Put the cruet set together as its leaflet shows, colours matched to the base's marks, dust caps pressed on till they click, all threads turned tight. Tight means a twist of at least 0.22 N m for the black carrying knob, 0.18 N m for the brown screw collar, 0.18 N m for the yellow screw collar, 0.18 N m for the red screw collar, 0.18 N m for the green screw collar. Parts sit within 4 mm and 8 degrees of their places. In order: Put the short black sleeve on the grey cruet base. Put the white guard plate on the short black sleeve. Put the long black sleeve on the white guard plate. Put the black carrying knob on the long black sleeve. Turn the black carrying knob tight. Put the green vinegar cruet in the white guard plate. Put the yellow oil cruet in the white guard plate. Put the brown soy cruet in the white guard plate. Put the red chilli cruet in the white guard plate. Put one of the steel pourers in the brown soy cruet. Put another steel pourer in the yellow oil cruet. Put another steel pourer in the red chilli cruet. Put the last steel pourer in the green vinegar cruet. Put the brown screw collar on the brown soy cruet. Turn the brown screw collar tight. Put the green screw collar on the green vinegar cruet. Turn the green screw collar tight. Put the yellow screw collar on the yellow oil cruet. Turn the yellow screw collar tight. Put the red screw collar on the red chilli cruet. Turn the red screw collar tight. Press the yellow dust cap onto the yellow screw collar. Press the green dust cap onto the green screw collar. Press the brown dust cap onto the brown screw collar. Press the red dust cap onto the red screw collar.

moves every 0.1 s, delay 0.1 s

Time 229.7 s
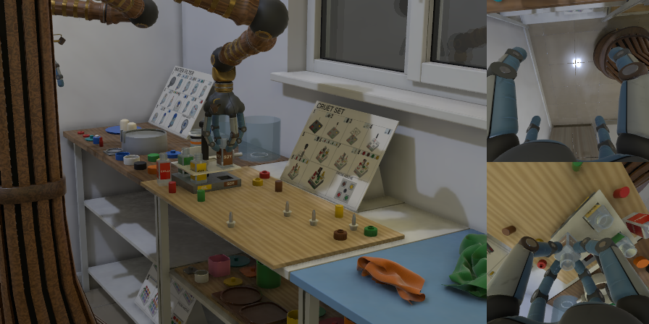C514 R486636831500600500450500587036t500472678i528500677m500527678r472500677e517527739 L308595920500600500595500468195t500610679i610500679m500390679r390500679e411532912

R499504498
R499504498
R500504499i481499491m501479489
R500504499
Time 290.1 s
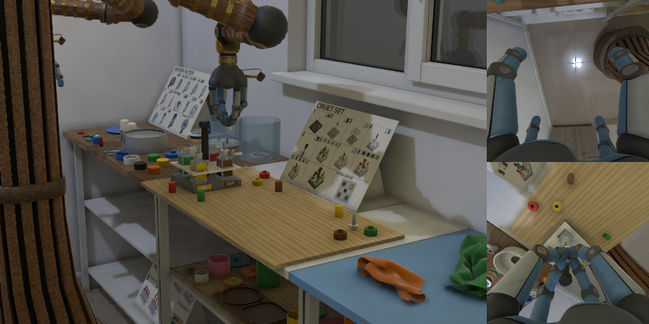C514 R489613828500600499413500451005t500487678i512500679m500512679r488500679e516532732 L308595920500600500595500468195t500610679i610500679m500390679r390500679e411532912

R475501537
R479509531
R485518521
R491524512
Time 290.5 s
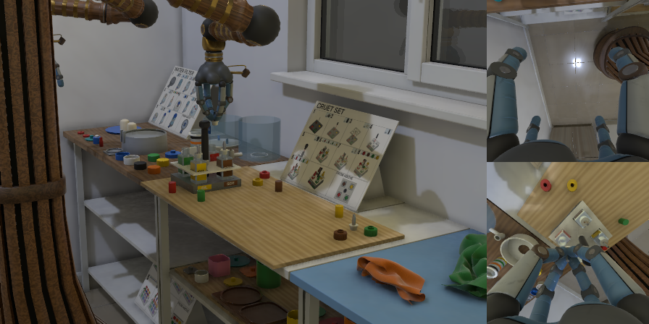C514 R477613847500600499413499451005t500487678i512500679m500512679r488500679e512533751 L308595920500600500595500468195t500610679i610500679m500390679r390500679e411532912

R495527505
R499525500
R500516498
R499507498
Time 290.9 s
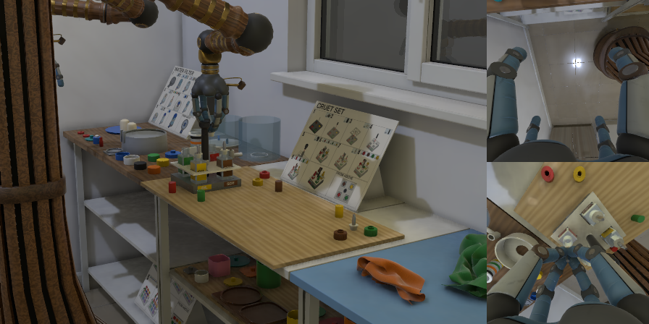C514 R474625852500600499413500451005t500487678i512500679m500512679r488500679e508539755 L308595920500600500595500468195t500610679i610500679m500390679r390500679e411532912

hold
hold
R500499499
hold
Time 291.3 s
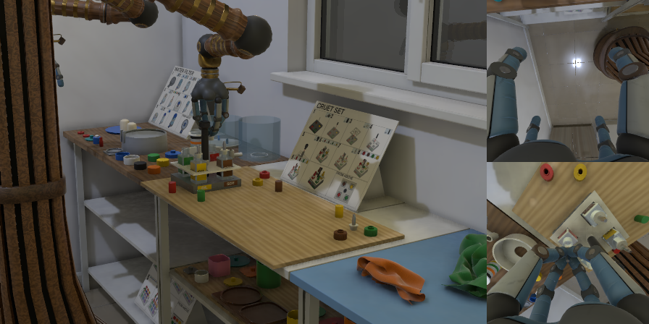C514 R474627852500600500413500451005t500487678i512500679m500512679r488500679e507540755 L308595920500600500595500468195t500610679i610500679m500390679r390500679e411532912

hold
hold
R500499497
hold
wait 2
